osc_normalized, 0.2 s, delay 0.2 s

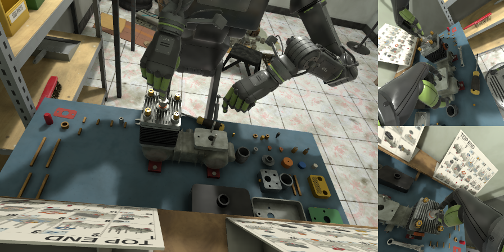R 429 -149 253, 0 1 -100, 98 -21 0, 0, tips 16 37 124, 16 57 125, 6 45 62, -10 43 56, -22 41 51. L 370 72 182, 0 0 -100, -31 95 0, 39, tips 15 -10 124, 15 -84 125, 7 -43 74, -10 -40 66, -21 -39 60. Base. Camera 892 -154 662, -66 13 -74, -1 98 18

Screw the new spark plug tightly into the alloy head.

[0.002, 0.009, 0.003, -0.005, 0.004, 0.299, 1.00, -0.048, -0.119, 0.044, -0.009, 0.105, 0.043, 0.000, 0.000, 0.000, 0.000, 0.000, 0.000, 0.000, 0.000, 0.000, 0.002, 0.004, -0.001, 0.000, 0.000, 0.000, 0.18, 0.000, 0.000, 0.000, 0.000, 0.000, 0.000, 0.000, 0.000, 0.000, 0.000, 0.000, 0.000, 0.000, 0.000, 0.000, 0.000, 0.000, 0.000]
